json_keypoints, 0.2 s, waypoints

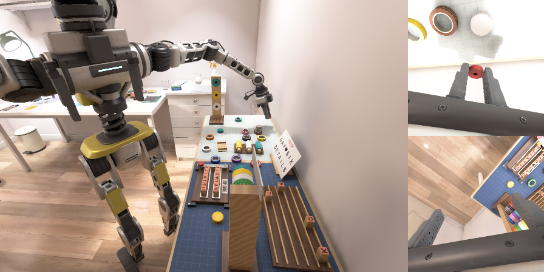R 387 -115 410, 0 0 -100, 0 100 0, 110. L 327 679 82, 34 10 -93, -27 96 0, 24. Base. Camera 755 -224 526, -63 59 -51, 71 70 -5
{"right": {"points": [387.0, -115.4, 530.2, 386.9, -180.3, 410.1, 386.9, -50.3, 410.2]}, "left": {"points": [285.9, 666.9, 194.4, 321.1, 699.6, 82.3, 332.8, 657.6, 82.2]}, "base": [0.0, 0.0, 0.000]}

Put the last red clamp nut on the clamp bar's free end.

{"left": {"points": [292.0, 619.1, 196.9, 332.1, 635.6, 84.6, 335.2, 615.8, 84.6]}, "base": [0.1, -0.1, 0.000]}
